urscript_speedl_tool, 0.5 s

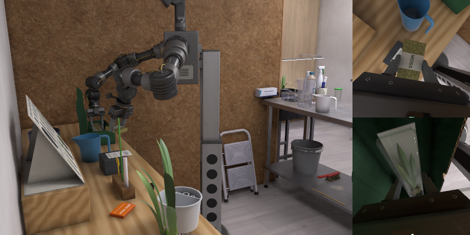R -498 546 2036, 15 93 -34, 91 0 41, 51. L -292 422 1565, -31 91 27, 66 0 75, 54. Base. Camera 624, 0 23 97, 100 2 0

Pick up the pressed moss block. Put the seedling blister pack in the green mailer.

speedl(in_tool([0.031, -0.011, 0.079, 0.00, 0.00, 0.00]), a=5) # right
rq_move(158) # right
speedl(in_tool([0.000, 0.000, 0.000, 0.00, 0.00, 0.00]), a=5) # left
rq_move(163) # left
set_base([0.000, 0.000, 0.000])
